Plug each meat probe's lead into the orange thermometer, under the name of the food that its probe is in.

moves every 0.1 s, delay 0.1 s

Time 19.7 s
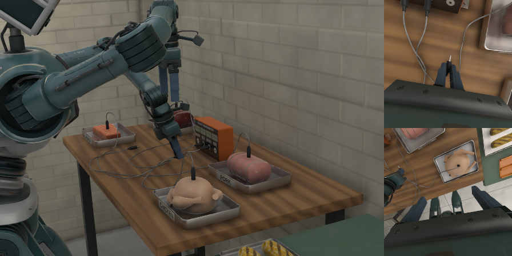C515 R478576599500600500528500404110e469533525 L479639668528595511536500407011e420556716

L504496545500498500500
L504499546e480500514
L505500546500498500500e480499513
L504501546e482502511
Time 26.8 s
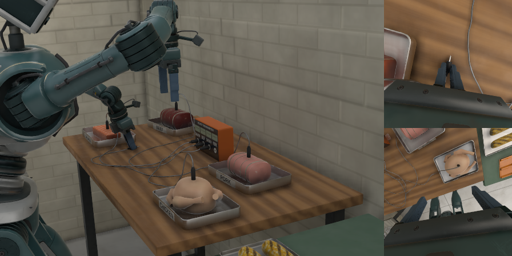C515 R478576599500600500528500404110e469532525 L434650728527595514546500411011e352566733

hold
L500498500
L500490500
L503478498
L507467494
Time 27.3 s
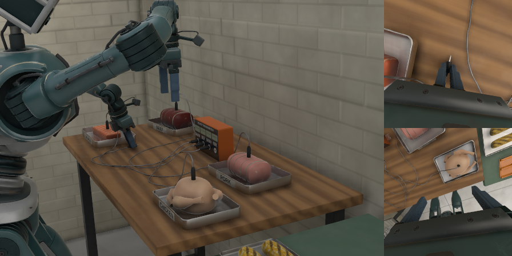C515 R478576599500600500528500404110e469532525 L434645728527595514546500411011e350566732

L517469486
L530482476
L540493468500501501500
L542499466500502500500
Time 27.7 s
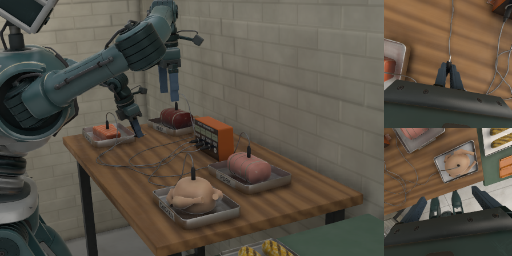C515 R478575599500600500528500404110e469532525 L444636720526595514546500411011e357564734

L542500465
L541500466499501500500
L542499466499502500500
L541500466
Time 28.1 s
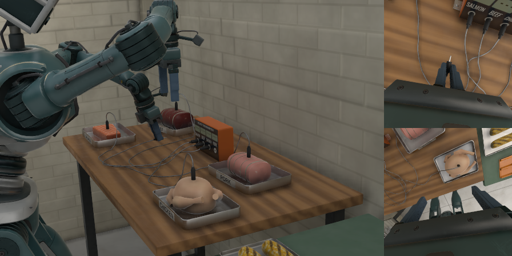C515 R478576599500600500528500404110e469532525 L465636703526596513543500410011e389560733

L541500466500501499500
L541500466500502499500
L541499466
L541499466500501500500
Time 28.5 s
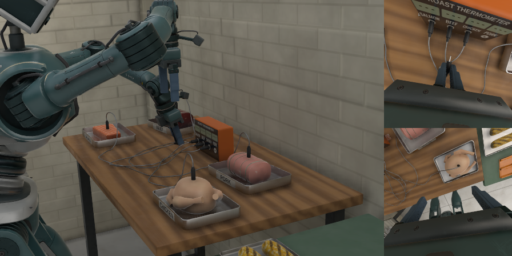C515 R478576599500600500528500404110e469532525 L481636690527596512541500409011e406560726

L538504472500501500500
L531511481
L522515490
L512513498
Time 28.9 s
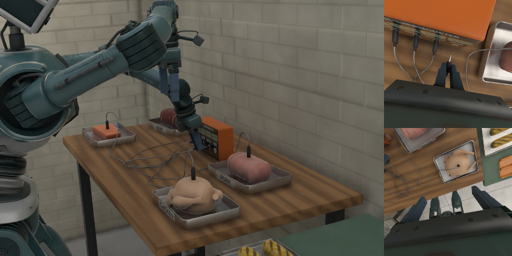C515 R478576599500600500528500404110e469532525 L497639680526596512541500409011e422562715

L505509502
hold
L500501500
hold
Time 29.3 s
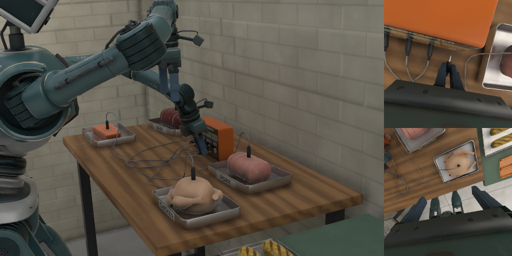C515 R478576599500600500528500404110e469532525 L499643680527596512540500409011e425565712

hold
L504500503
L509500505500499500500
L510500504
L509500503
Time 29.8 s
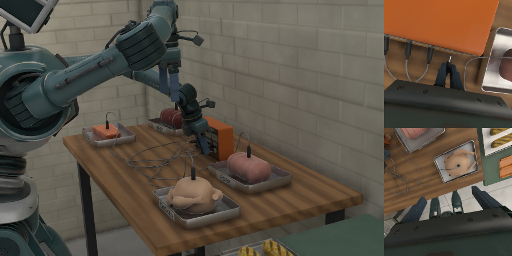C515 R478576599500600500528500404110e469532525 L502643681527596512541500409011e426565711

L510499504
L512499505
L516501507
L513501505
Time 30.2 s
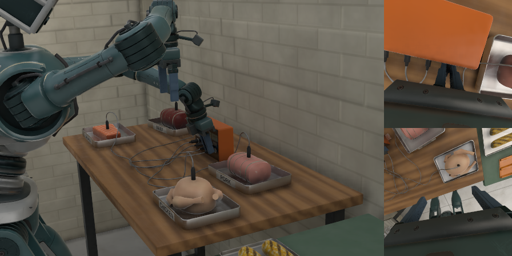C515 R478575599500600500528500404110e469532525 L505642683526596512541500409011e428566709

L510501504
hold
L504501502e498496502
L499501499
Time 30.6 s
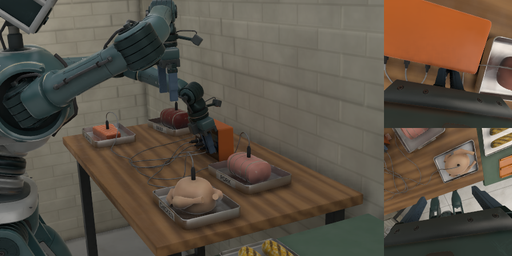C515 R477575599500600500528500404110e469533525 L505642683526596512541500409011e428566709

L498501499
hold
hold
hold
L498500499500500500523
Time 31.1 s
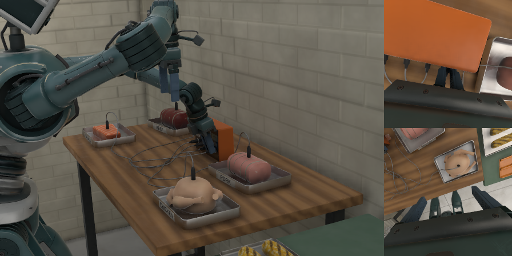C515 R478576599500600500528500404110e469533525 L505643683527595512541500409011e428565709

hold
hold
L500500500
hold
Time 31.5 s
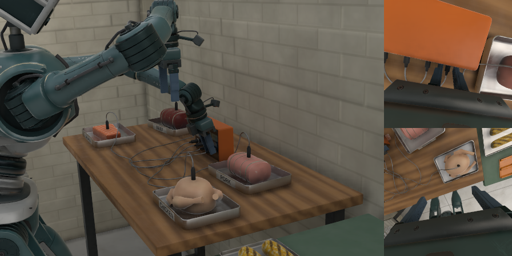C515 R478575599500600500528500404110e469533525 L505642683527595513541500409033e428565710

hold
L499499500
L497491499
L495481498
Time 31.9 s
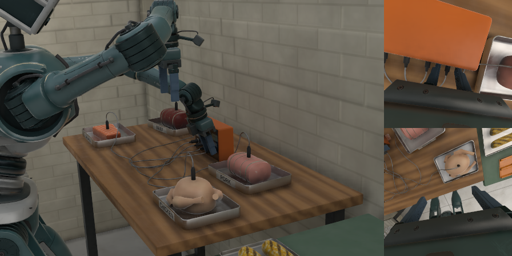C515 R478576599500600500528500404110e469533525 L505642683527595512541500409034e427564710

L490472495
L485467493
L479466491
L475468489
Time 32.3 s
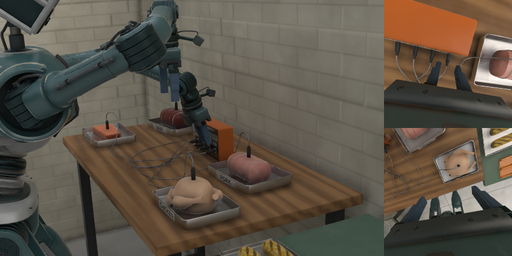C515 R478576599500600500528500404110e469533525 L501631681527595513541500409034e424559713

L473471489
L473474489
L477479490
L483486493
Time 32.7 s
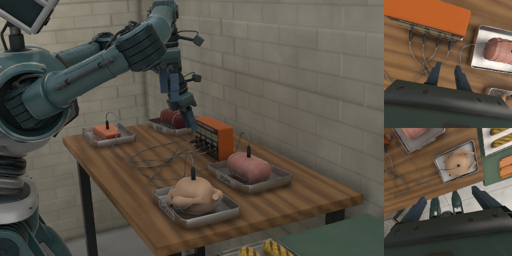C515 R478576599500600500528500404110e469533525 L488617675528595513541500409034e417551718

L491493496
hold
hold
hold
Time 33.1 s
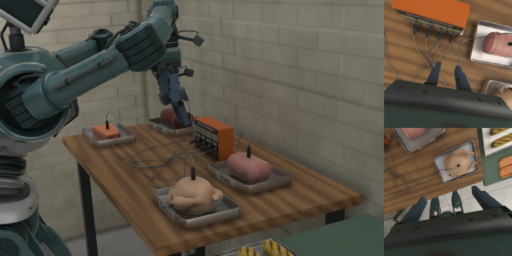C515 R478576599500600500528500404110e469533525 L484614674527595513541500409034e416550718

hold
hold
hold
hold
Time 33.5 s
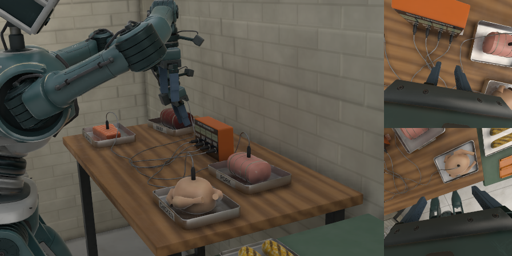C515 R478576599500600500528500404110e469533525 L484614674527595513541500409034e416550718

hold
hold
hold
hold
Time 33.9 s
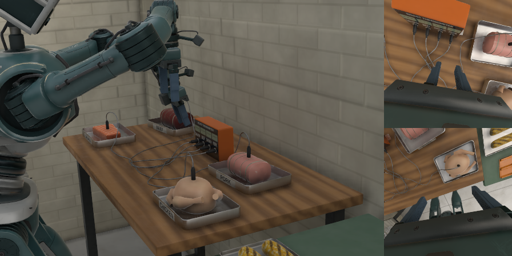C515 R478576599500600500528500404110e469533525 L484614674527595513541500409034e416550718

done
